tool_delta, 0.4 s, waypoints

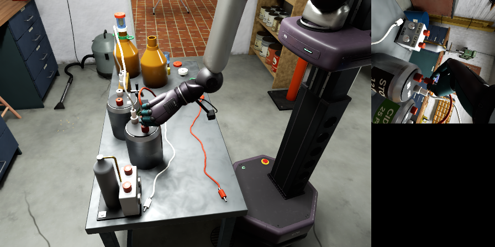R -126 507 613, -73 53 42, -46 7 -89, 4, tips 16 33 124, 16 58 126, 7 45 63, -11 43 56, -22 42 51. Base. Camera 726, 0 65 76, 100 0 0

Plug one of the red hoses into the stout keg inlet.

R514496508496500506496t503535484i507465481m500500500r500500500l501500500 B500500500
